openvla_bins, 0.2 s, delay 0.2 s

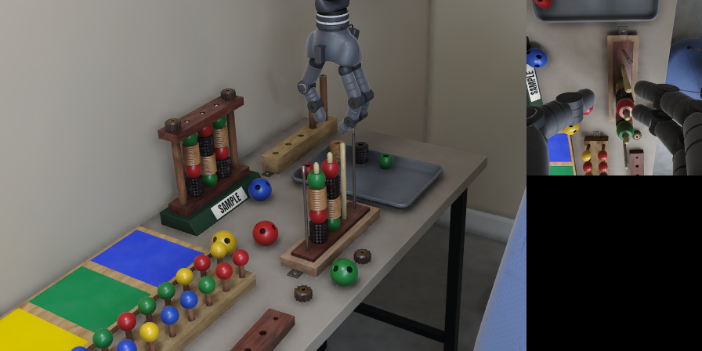R 136 -114 1492, 6 89 46, 77 25 -58, 42, tips 0 -33 177, 15 31 178, -15 32 178. Base. Camera 840, -7 -89 -46

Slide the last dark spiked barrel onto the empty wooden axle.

137 121 161 128 134 131 71 128 128 128 128 128 128 128 128 128 128 128 128
